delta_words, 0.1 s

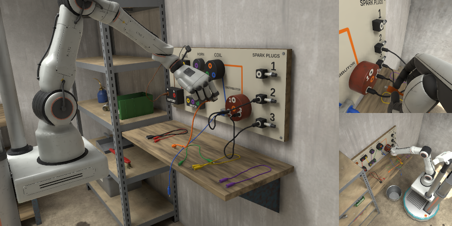R 155 306 1288, 39 88 27, 55 1 -83, 0, tips 23 51 154, 26 80 157, 9 65 88, -14 61 79, -31 60 72. Base. Camera 1315, -2 26 97, 100 7 0

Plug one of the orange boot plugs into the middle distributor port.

R right 15 down 34 near 23 tipnear 1 cw 1 tipleft 1t504526486i505475483m500500500r500500500l501500500 B500500500
